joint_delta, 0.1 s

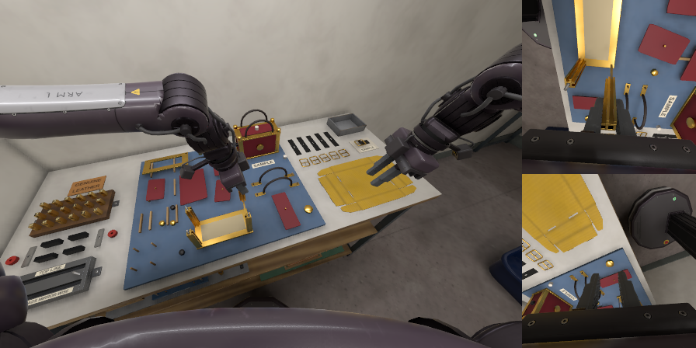R joints 143 71 -132 110 -78 32 43, 435 -301 214, 2 34 -94, -100 8 0, 27. L joints 113 37 -105 116 -66 13 100, 438 52 165, 8 -25 -96, 95 31 0, 17. Torso joints 741. Base. Head 0 50. Camera 132 -1 587, 64 0 -77, 0 -100 0

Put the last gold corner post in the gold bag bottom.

R500501500501501499500500 L470498478500525462492483 B500500500
